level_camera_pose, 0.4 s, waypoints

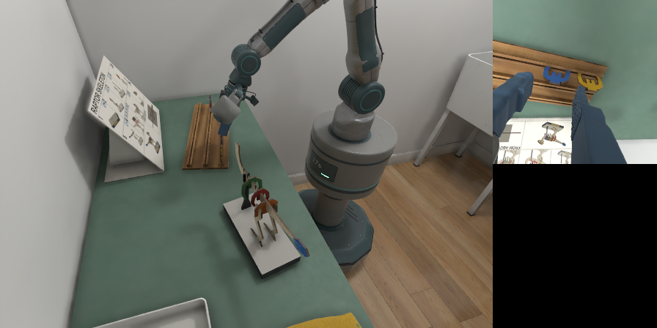R -79 543 781, -31 94 -12, 1 -12 -99, 60. Camera 649, 0 66 75, 100 0 0
R480636445469594488501488401060

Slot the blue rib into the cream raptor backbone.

R479639447469594488504489401060
